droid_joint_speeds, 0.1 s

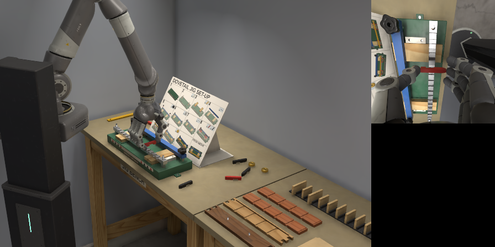R joints 35 23 -18 136 11 26 138, 285 -287 122, -1 -1 -100, -85 53 0, 63, tips 0 -43 176, 30 40 178, 0 43 178, -30 39 178. Torso joints 880. Base. Camera -1443 -1157 1053, 85 35 -40, 38 -92 0

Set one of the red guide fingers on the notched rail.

[0.06, 0.11, 0.09, 0.04, 0.13, -0.15, -0.05, 0.69, 0.000, 0.000, 0.000, 0.000, 0.000, 0.000, 0.000, 0.000, 0.000, 0.000, 0.000, 0.000, 0.000, 0.000, 0.000, 0.00]
